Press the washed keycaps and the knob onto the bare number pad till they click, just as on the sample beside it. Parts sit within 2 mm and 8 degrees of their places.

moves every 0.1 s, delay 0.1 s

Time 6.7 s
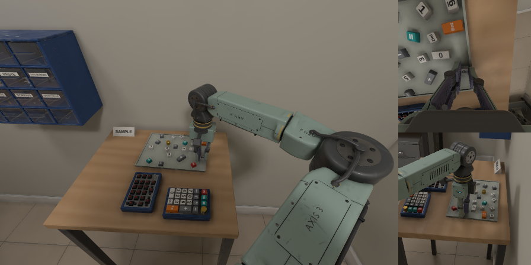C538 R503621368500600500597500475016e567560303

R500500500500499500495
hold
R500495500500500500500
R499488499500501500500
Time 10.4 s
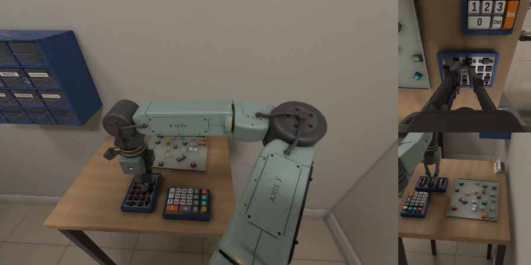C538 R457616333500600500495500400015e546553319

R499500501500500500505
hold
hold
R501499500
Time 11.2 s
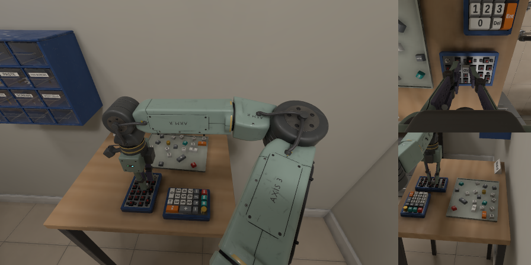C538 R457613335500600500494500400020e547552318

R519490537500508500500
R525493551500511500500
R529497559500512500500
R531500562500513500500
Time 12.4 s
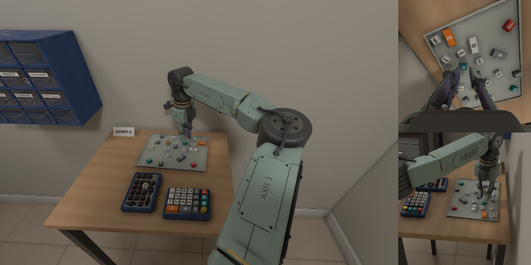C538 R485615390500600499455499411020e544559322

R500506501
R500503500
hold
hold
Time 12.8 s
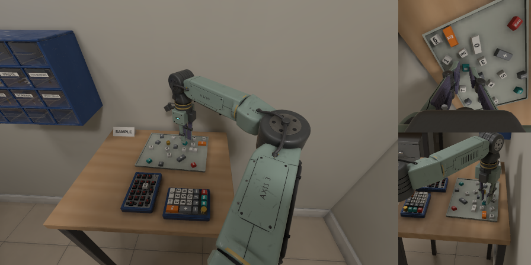C538 R485617391500600500454499411020e544560322

hold
R500506499
R499510498
R499509498
R500505500501500500492
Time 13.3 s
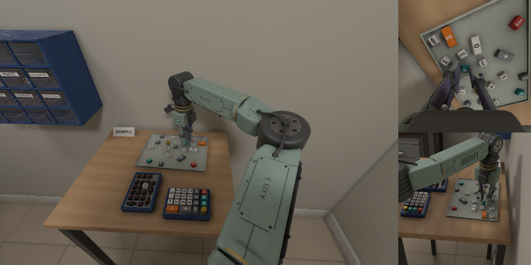C538 R485620390500600500454499411020e545561322

R500502500
hold
hold
hold
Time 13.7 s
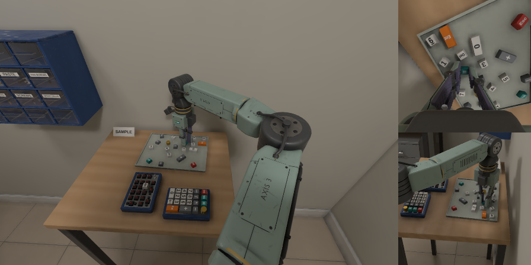C538 R485621390500600501454500411016e545562322

R500500500500500500495
R500499500
R500494500
R499488499
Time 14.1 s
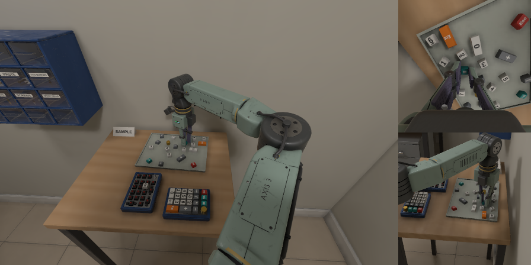C538 R485621390500600500454500411016e545561322

R496481494500504500500
R492477487500509500500
R484478473500519500500
R476483460499528500500
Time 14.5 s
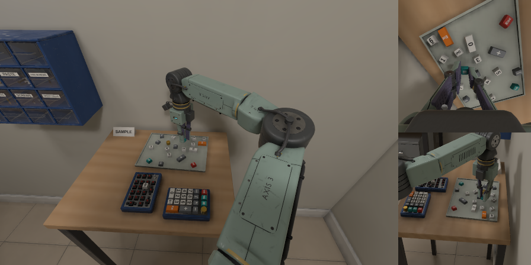C538 R483614388500600501449501414016e545558321

R470491450499536500500
R467497445499540500500e503490494
R466500443499541501500e502497497
R466501443499540501500e499501501
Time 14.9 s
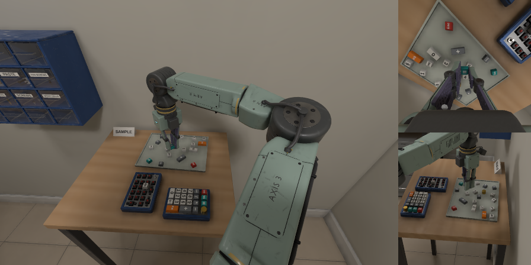C538 R470609366500600501412501452016e547550317

R470502449499536501500e495503504
R474503457499531500500e492499505
R483504472499521500500
R490504484499512501500
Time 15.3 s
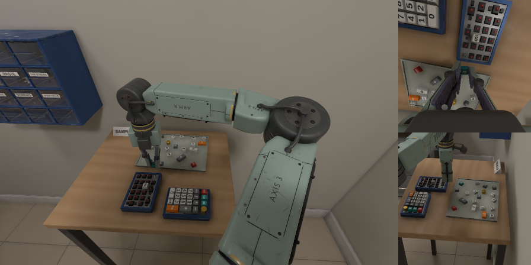C538 R460610348500600501400500495016e545550318

R496504494499505501500
R499503499
R500502500
R500502500
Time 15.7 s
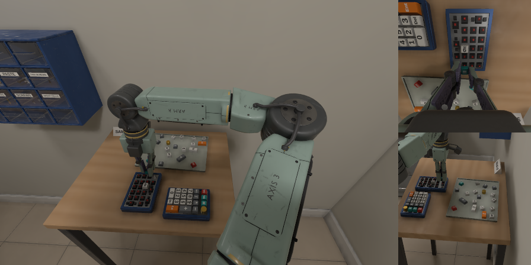C538 R457611344500600500400500505016e544549319

R500501500
hold
hold
R500504500
R500508500
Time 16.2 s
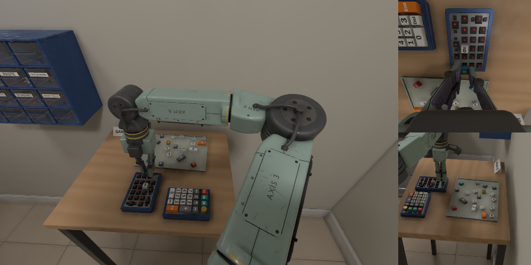C538 R457612344500600500400500505016e544549319

R500511500
R500509500
R500505500
R500501500500500500510
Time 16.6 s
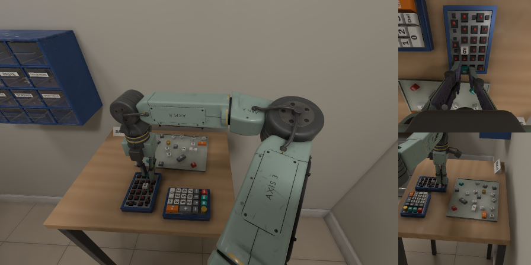C538 R457616344500600500400500505016e544551319

R500500500500500500504
hold
hold
hold
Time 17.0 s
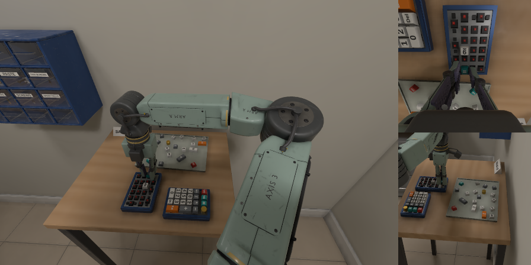C538 R457616344500600500400500505020e544551319

R501497500
R501495500
R500495500
hold
hold
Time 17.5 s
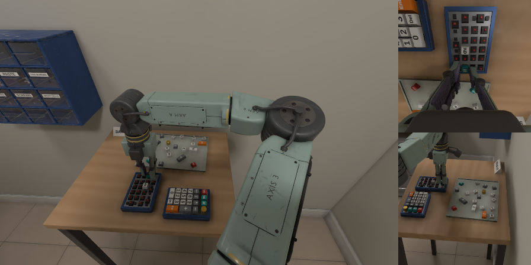C538 R457614344500600500400500505020e544550319

hold
R500501500500500500480
hold
R500500500
hold
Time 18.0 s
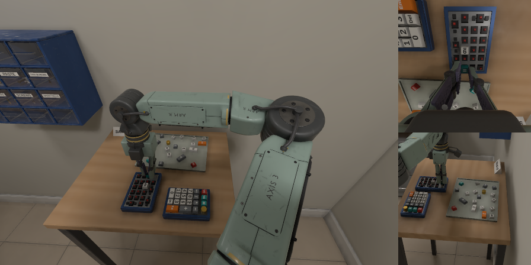C538 R457614344500600500400500505013e544550319

hold
hold
R500503500
R499508501
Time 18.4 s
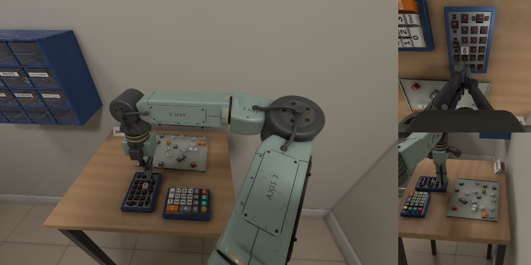C538 R457614344500600500400500505000e544550319

R499512501
R499513501
R499510501
R499502501
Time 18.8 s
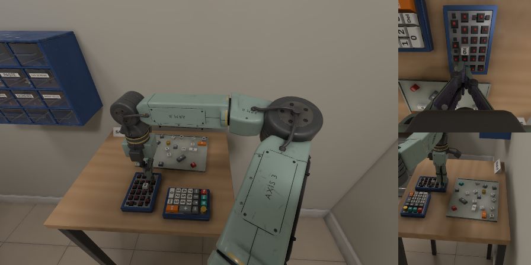C538 R457616344500600500400500505000e544551320

R499498501
hold
R500498500
hold
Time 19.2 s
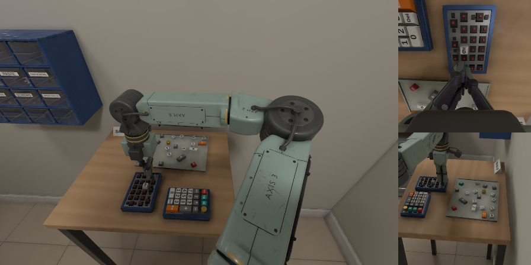C538 R457615344500600500400500505000e544551319

hold
R500498500
R501495501
R503492506
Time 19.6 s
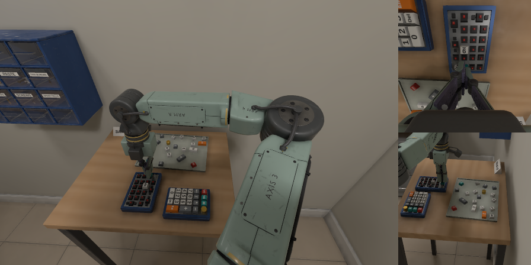C538 R457614344500600500400500505000e544550319

R506490513500499500521
R512491527
R518493541500499500500
R523497552500499500500
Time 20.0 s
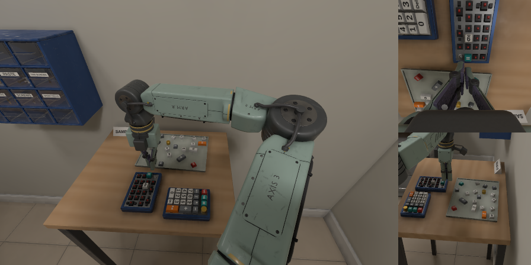C538 R462610354500600500400500504008e545550319

R524500556500498500500
R524504555501498500500
R523509552501498499500
R519512542
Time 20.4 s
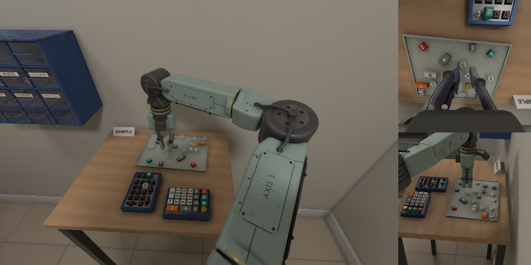C538 R471611376500600499400500501021e543555322

R514513531501499500500
R507511516501499500500
R503510507
R500507501
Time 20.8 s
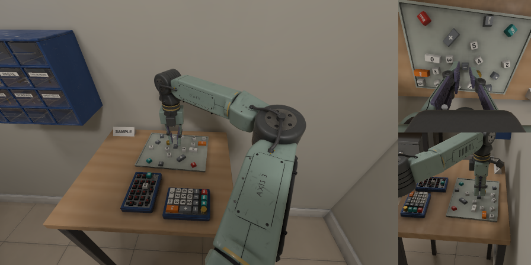C538 R475616385500600499400500500021e541558324

R499505500
hold
hold
R500500500
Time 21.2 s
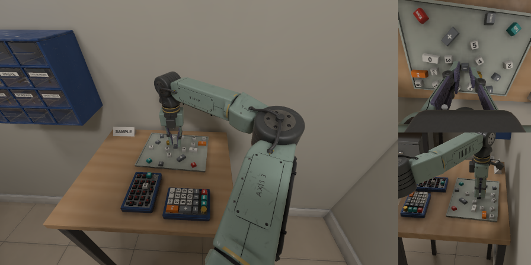C538 R475617385500600500400500500021e542559324

hold
R500501500
R499505499
R499510498
R499509498
R500505499500500500491
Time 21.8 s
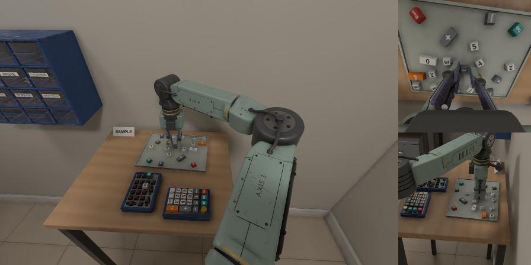C538 R475620384500600500400500500021e542560324

hold
hold
hold
hold
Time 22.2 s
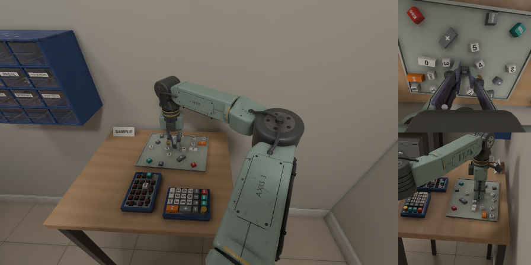C538 R475621384500600500400500500016e542560324

R500500500500500500495
R500499500
R500495500
R499488499
R498481493
R496477484
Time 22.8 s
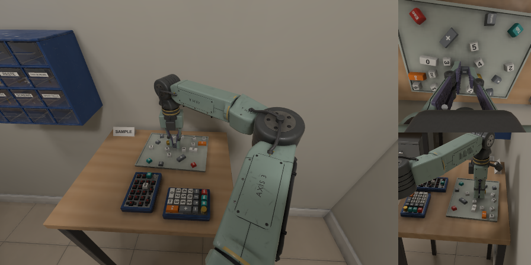C538 R475618384500600500400500500015e542559324

R491479468500501500500
R486483452e513488488
R482491439500502500500
R481497434499502500500
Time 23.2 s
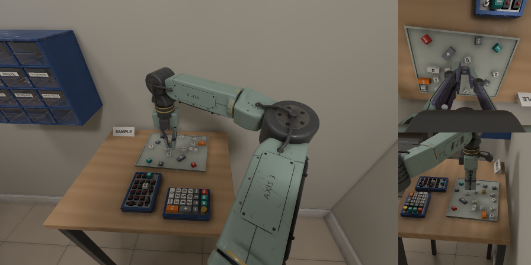C538 R470610369500600501400500501015e547552318

R481502434498502500500
R484503440498502500500
R487504453e504505499
R491504470499501501500e503517505
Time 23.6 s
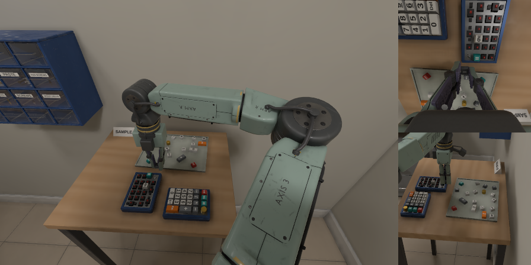C538 R463610343501600501400501504015e549549315

R495505485e502517506
R498504495
hold
R500501500
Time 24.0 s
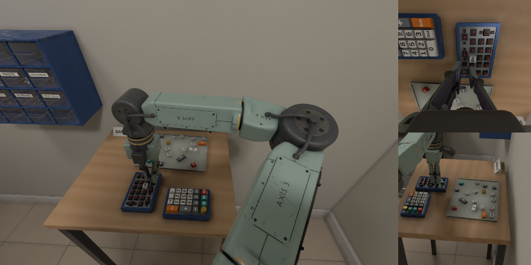C538 R461612338500600500400500505015e550554317

R500501500
hold
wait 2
R500505499
R501509499
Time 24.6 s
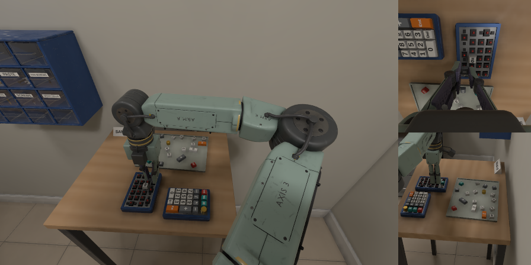C538 R461612338500600500400500505015e550554317

R501510499
R501508500
R500508500
R500509500
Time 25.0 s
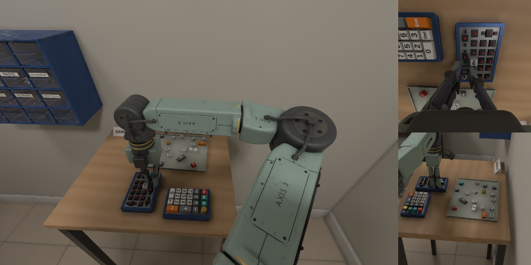C538 R462616337500600500400500505015e550555317

R500510500
R500512500
R500507500
R500501500
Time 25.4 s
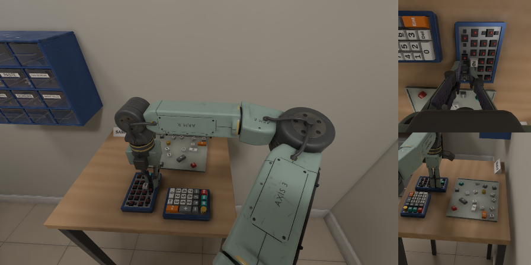C538 R461617338500600500400500505015e550556318

R500500500
hold
hold
R500500500500499500510
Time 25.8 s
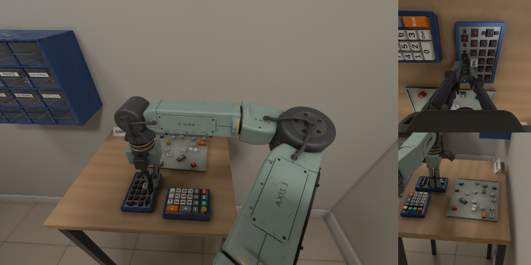C538 R462616337500600500400500505015e550555317

R500500500500499500505
hold
hold
R500498500
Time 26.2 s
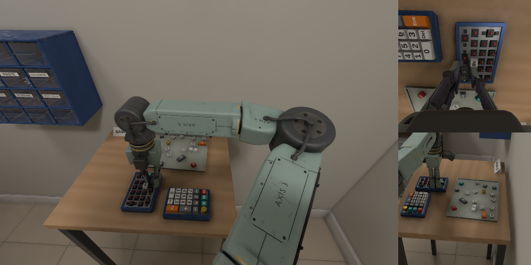C538 R462616337500600500400500504021e550555317

R500495500
R501491504
R503488511500498500500
R506488524500495500500
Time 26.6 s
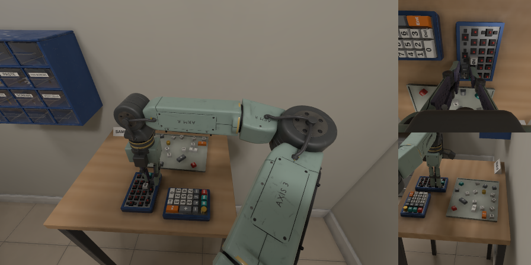C538 R462613339500600500400500503021e550554317

R510490541500491499500
R514496554500488500500
R516503562501487500500
R514509556501488500500
